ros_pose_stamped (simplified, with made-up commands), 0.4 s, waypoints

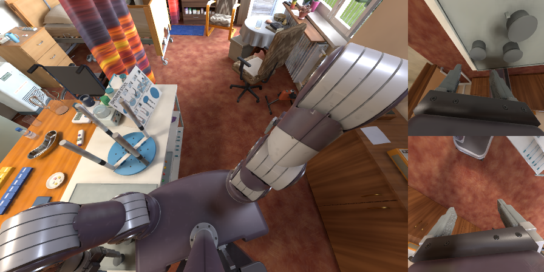R 202 -418 393, -1 0 -100, 85 53 -1, 94. L -67 439 99, -36 -35 -87, 71 -71 -1, 65. Base. Camera 3 -17 922, 48 -14 -87, -27 -96 0
right_pose: {position: {x: 0.2018, y: -0.4182, z: 0.3932}, orientation: {x: -0.484, y: -0.875, z: 0.001, w: 0.004}}
right_gripper: {position: 0.0940}
left_pose: {position: {x: -0.0667, y: 0.4392, z: 0.0993}, orientation: {x: 0.892, y: 0.371, z: -0.241, w: 0.096}}
left_gripper: {position: 0.0652}
base: {forward: 0.0000, left: 0.0000, turn_left: 0.000}

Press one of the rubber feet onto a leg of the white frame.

right_pose: {position: {x: 0.2018, y: -0.4180, z: 0.3933}, orientation: {x: -0.484, y: -0.875, z: 0.001, w: 0.005}}
left_pose: {position: {x: -0.0656, y: 0.4428, z: 0.0352}, orientation: {x: 0.893, y: 0.370, z: -0.238, w: 0.099}}
